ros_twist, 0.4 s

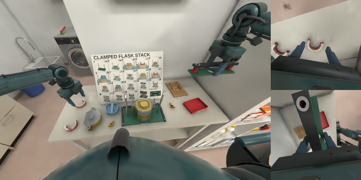R 447 -426 245, 0 -1 -100, -100 1 0, 52. L 513 298 44, 0 0 -100, 88 -47 0, 71. Base. Head -7 46. Camera 110 -11 501, 69 -9 -72, -12 -99 0

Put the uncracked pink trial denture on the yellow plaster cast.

right_twist: {linear: {x: 0.000, y: 0.000, z: 0.000}, angular: {x: 0.00, y: 0.00, z: 0.00}}
right_gripper: {position: 0.040}
left_twist: {linear: {x: 0.000, y: 0.000, z: -0.049}, angular: {x: 0.01, y: 0.01, z: -0.07}}
left_gripper: {position: 0.071}
cmd_vel: {linear: {x: 0.000, y: 0.000}, angular: {z: 0.000}}
head: {pan: 0.00, tilt: 0.00}
